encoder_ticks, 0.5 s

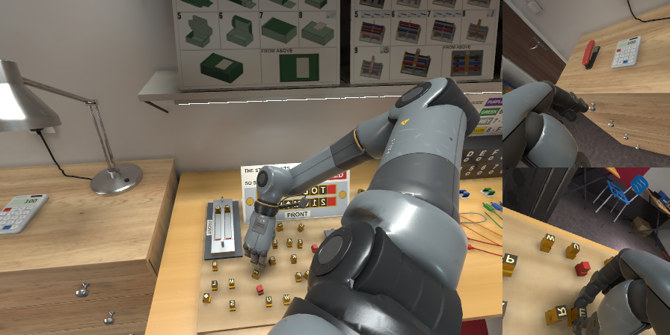R joints 29 108 -78 110 -39 55 50, 301 -357 911, 0 0 -100, -27 96 0, 0, tips 15 35 123, 24 57 125, 6 44 68, -13 41 60. L joints 42 56 -21 124 51 -99 50, 569 208 1183, 0 0 -100, -100 0 0, 96, tips 17 13 122, 29 -106 123, 6 -107 125, -18 -107 121. Torso joints 726. Base. Head -51 38. Camera 105 -67 1494, 50 -61 -61, -78 -63 0
2381,3275,1162,3294,1608,2674,2619,0,15,35,123,24,57,125,6,44,68,-13,41,60,2529,2687,1813,3455,2627,922,2619,96,17,13,122,29,-106,123,6,-107,125,-18,-107,121,726,0,0,2048,1469,2475

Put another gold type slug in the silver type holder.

2401,3360,1190,3330,1721,2638,2733,0,19,48,119,23,43,119,6,45,64,-13,42,56,2531,2685,1811,3453,2626,922,2619,96,17,13,122,29,-106,123,6,-107,125,-18,-107,121,726,0,0,2048,1471,2475
